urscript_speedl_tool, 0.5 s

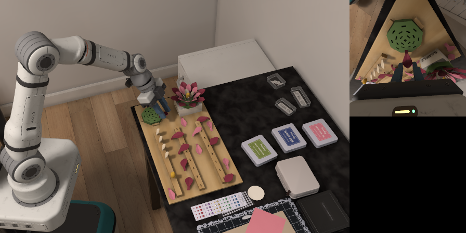R -57 1195 1033, 45 87 -20, 44 -1 90, 26. Base. Camera 1258, -1 76 65, 100 2 0

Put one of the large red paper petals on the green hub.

speedl(in_tool([0.005, 0.000, 0.006, 0.00, 0.00, -0.01]), a=5)
rq_move(201)
set_base([0.000, 0.000, 0.000])
